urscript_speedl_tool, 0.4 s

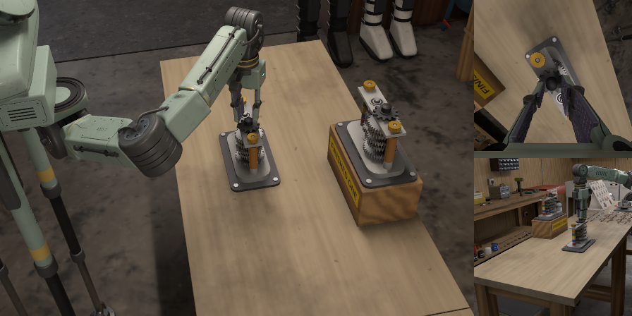R -11 875 1119, 0 100 0, -94 0 34, 30. Base. Camera 1054, -3 68 74, 100 4 0

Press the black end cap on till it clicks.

speedl(in_tool([-0.001, -0.006, 0.022, 0.00, 0.00, 0.00]), a=5)
rq_move(191)
set_base([0.000, 0.000, 0.000])
